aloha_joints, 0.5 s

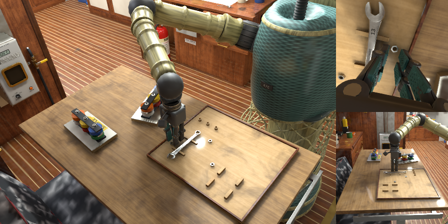R joints 117 32 69 107 -69 -79 -116, 685 -40 885, 0 -1 -100, 10 -100 1, 22. Torso joints 455. Camera 1128 587 1653, -43 -63 -64, -78 62 -9
[2.047, 0.556, 1.204, 1.874, -1.213, -1.373, -2.032, 0.20, 0.455]

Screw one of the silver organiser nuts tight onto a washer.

[2.038, 0.555, 1.193, 1.879, -1.225, -1.358, -2.028, 0.20, 0.455]
